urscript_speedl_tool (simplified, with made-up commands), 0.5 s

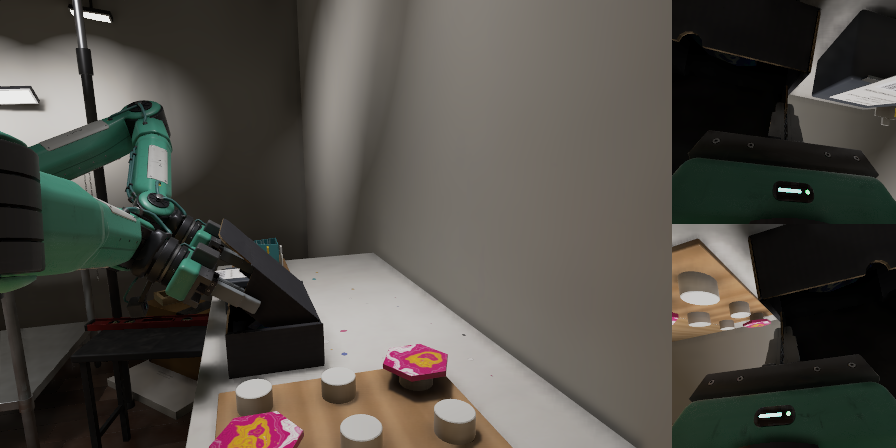R -139 230 633, 82 55 18, -19 -4 98, 2. L -183 227 834, 81 55 19, -25 3 97, 2. Base. Camera 345, -1 17 99, 100 3 0

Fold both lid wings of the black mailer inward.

right: speedl(in_tool([0.037, -0.003, 0.010, -0.02, -0.33, 0.00]), a=5)
right: rq_move(255)
left: speedl(in_tool([0.037, 0.002, 0.009, 0.02, -0.32, 0.00]), a=5)
left: rq_move(255)
set_base([0.000, 0.000, 0.000])
